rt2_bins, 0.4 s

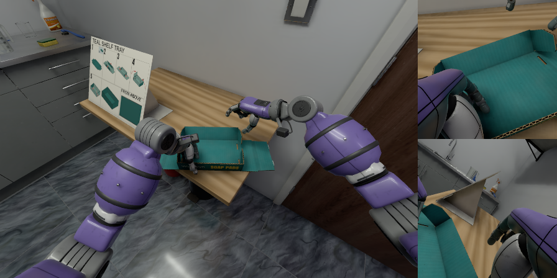R 627 -100 97, 28 35 -89, 56 70 45, 46, tips 15 6 125, 15 90 126, 6 44 74, -10 40 66. L 512 43 19, -17 -31 -94, -99 1 17, 38, tips 15 -5 124, 17 -72 123, 6 -44 73, -10 -41 65. Base. Head 0 46. Camera 176 0 476, 70 0 -72, 0 -100 0

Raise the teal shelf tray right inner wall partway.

0 116 97 121 127 128 122 149 128 131 123 128 124 124 128 128 128 128 128 127 128 128 128 128 128 128 135 128 128 128 128 128 128 128 128 128 128 128 128 128 128 128 128 128
